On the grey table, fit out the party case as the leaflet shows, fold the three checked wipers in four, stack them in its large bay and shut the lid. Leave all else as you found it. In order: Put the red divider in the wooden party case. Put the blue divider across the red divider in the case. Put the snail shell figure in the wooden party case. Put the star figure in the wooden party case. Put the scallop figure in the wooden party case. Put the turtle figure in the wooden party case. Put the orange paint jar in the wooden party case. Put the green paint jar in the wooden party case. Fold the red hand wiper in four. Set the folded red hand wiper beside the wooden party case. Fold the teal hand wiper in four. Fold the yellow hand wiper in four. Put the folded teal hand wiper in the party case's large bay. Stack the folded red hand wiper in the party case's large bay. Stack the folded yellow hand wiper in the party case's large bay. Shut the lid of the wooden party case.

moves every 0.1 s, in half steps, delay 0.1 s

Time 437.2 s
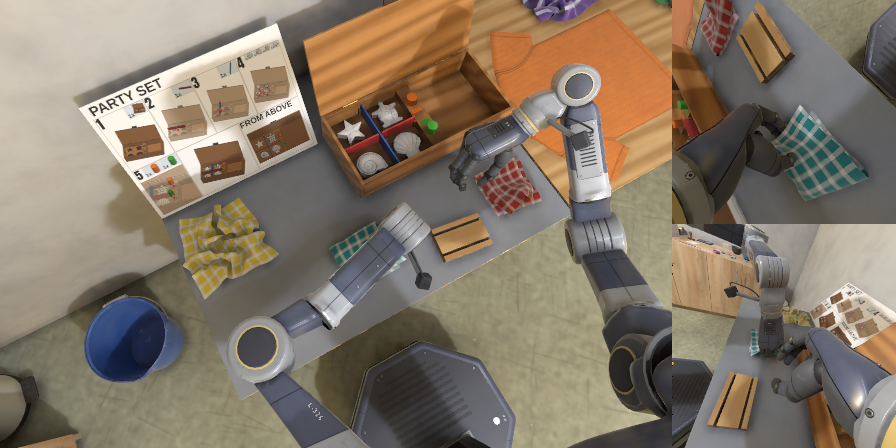C572 R564690335486592463403479485029t515524624i523569625m507569625r490540566l479539559e623696307 L522726313448585499425453453026t515473624i524432626m506433626r490460566l478461559e471664252

L515494508501500497500
L525492513503500495500
L526486515504500492500t500501500
L518474511503494489500
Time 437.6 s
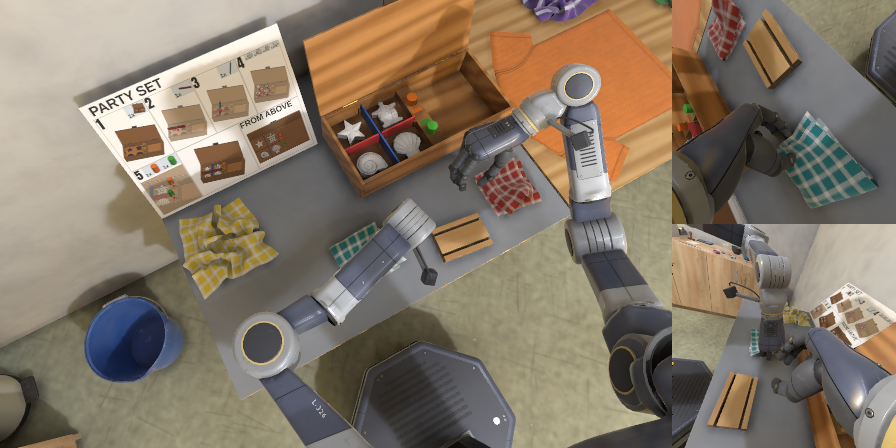C572 R564690335486592463403479485029t515524624i523569625m507569625r490540566l479539559e623696307 L526725315450587500424456453026t515473624i524432626m506432626r490460566l478461559e473664254

L508462506503490484500i500499500m500499500
L498456501505490484500t500501500e484490488
L491456497505492484500e478486484
L483458493504492486500
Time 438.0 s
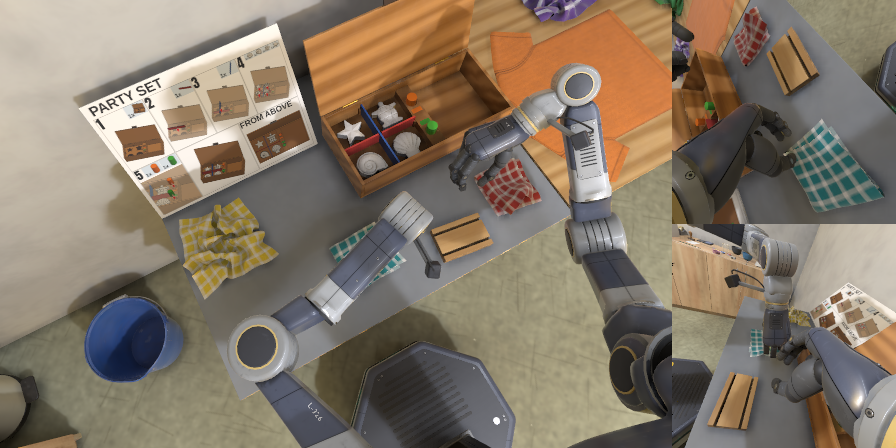C572 R564690335486592463403479485029t515524624i523569625m507569625r490540566l479539559e623696307 L528717317460591500423466447028t515474624i524432626m506432626r490460566l478461559e471663253

L480460490504494486500t500501500m500499500
L479460488506494487500
L479462486507494489500
L479464488505494490500
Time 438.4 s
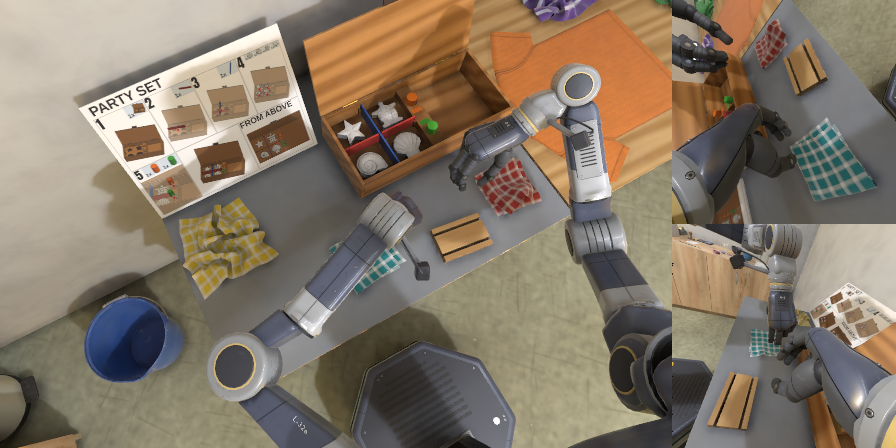C572 R564690335486592463403479485029t515524624i523569625m507569625r490540566l479539559e623696307 L524709315469595502423476442029t515475624i524431626m506431626r490460566l478461559e465662247

L482468491503496491500i500499500
L487476492502498493500
L490484495503498495500
L494492496
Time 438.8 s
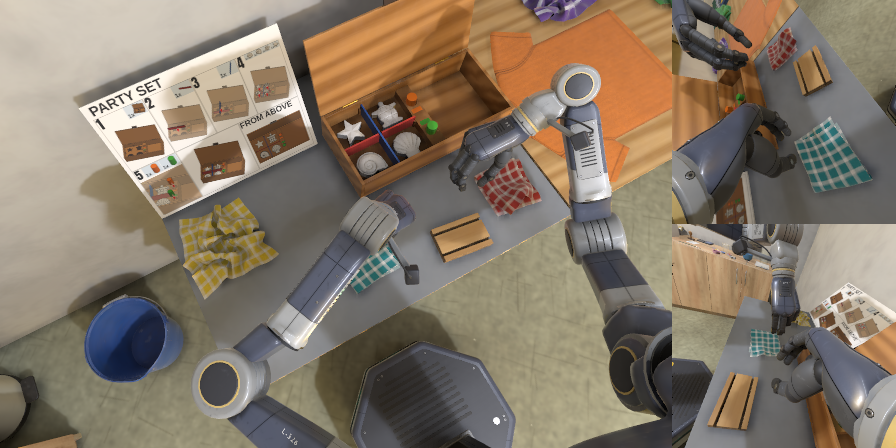C572 R564690335486592463403479485029t515524624i523569625m507569625r490540566l479539559e623696307 L521703313475597503423482439029t515475624i524431626m506431626r490460566l478461559e461662242

hold
hold
hold
R484500495504504499500e504498501 L486498494499498498500t500501500m500499500
R468502491505510496500e513496500 L469498487501496496500t500502500i500498500m500498500
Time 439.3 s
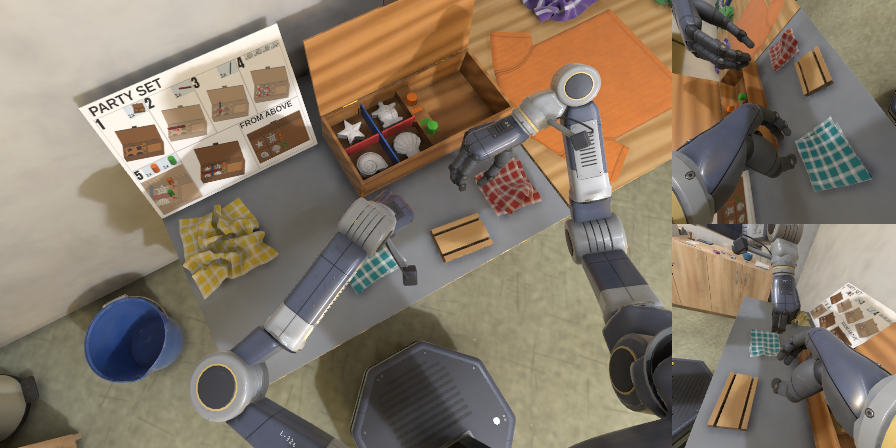C572 R564690335486592463403479485029t515524624i523569625m507569625r490540566l479539559e623696307 L521703313476597504423483439030t515475624i524431626m506431626r490460566l478461559e460662241

R450504487508518493500e517494501 L449498478504494492500e469510455
R436506483512522492500e506498500 L433498475503494491500t501503500i500497500m500498500
R429508481512524492500e489504499 L429498474503494491500
R427510483510524493500e477506501 L429498474503494491500t500503500i500498500m500498500
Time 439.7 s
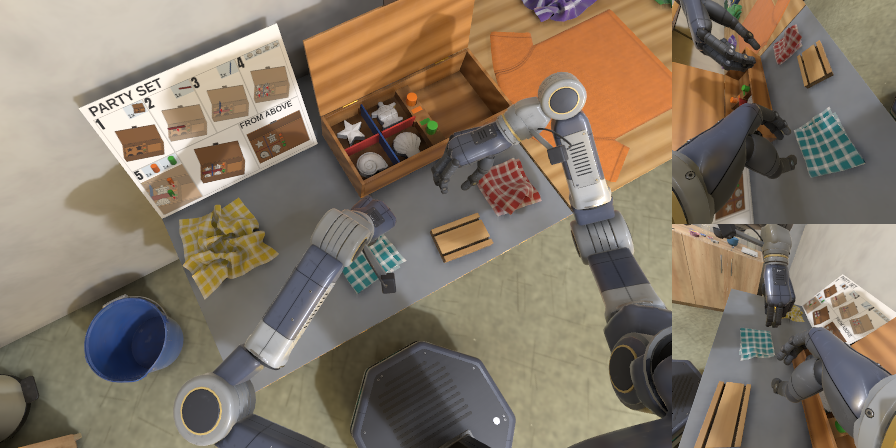C572 R554691333487595471401485495029t515524624i523569625m507569625r490540566l479539559e625695307 L511702310480598504425488435034t515477624i524428626m506429626r490460566l478461559e454664232

R427512483508520493500e472502503 L429498474503492491500t500502500
R429512481506516492500 L429496474503492489500t500503500i500498500m500497500
R429514481506514492500 L429496474503494491500t500502500
R429514481506512494500 L429498474503494491500t500502500i500498500m500497500
